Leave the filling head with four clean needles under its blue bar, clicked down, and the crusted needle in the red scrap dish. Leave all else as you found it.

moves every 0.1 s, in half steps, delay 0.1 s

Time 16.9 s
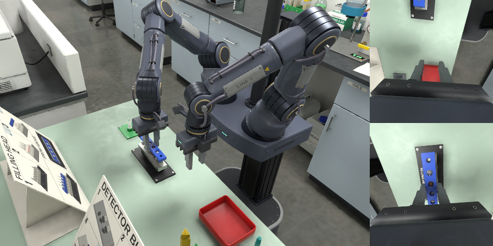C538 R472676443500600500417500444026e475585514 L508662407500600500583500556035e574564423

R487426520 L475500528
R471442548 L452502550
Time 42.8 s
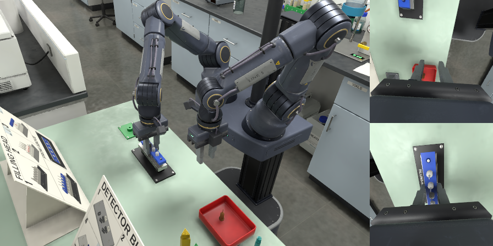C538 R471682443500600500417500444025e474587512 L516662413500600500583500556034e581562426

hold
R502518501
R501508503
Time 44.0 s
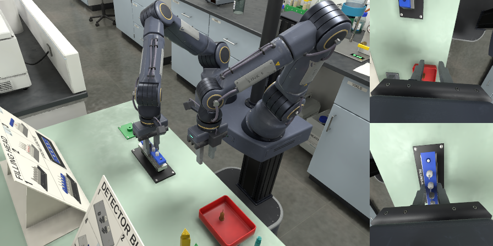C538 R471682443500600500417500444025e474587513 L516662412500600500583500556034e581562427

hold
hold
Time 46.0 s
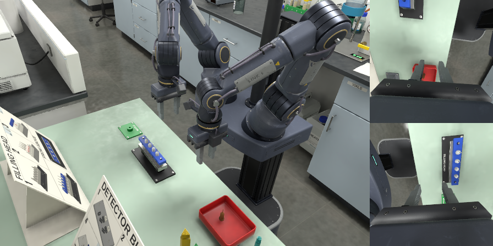C538 R486657462500600500417500444050e485569534 L516662413500600500583500556034e581562427

hold
hold
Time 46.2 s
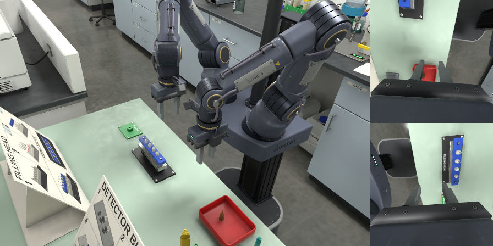C538 R486657462500600500417500444050e485569534 L516662413500600500583500556034e581562427

hold
hold
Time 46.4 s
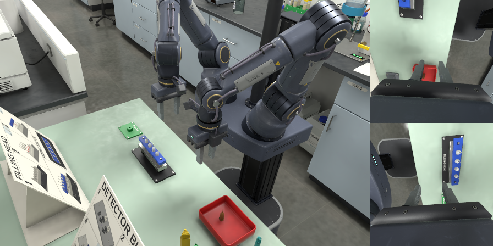C538 R486657462500600500417500444050e485569534 L516662413500600500583500556034e581562427

hold
hold
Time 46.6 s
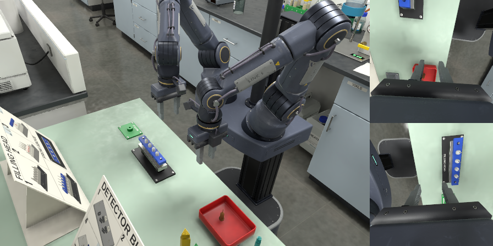C538 R486657462500600500417500444050e485569534 L516662413500600500583500556034e581562427

done
